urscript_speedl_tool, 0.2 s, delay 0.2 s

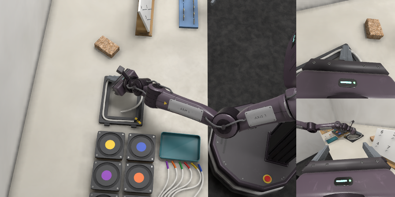R 260 1247 1085, -53 15 -83, -82 17 55, 110. L -111 1432 791, -64 59 49, 61 0 79, 0. Camera 1467, 3 90 44, 100 -3 0

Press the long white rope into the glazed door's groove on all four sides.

speedl(in_tool([0.001, -0.003, 0.000, 0.00, 0.00, 0.00]), a=5) # right
rq_move(0) # right
speedl(in_tool([-0.025, 0.002, 0.026, 0.00, 0.00, 0.00]), a=5) # left
rq_move(255) # left
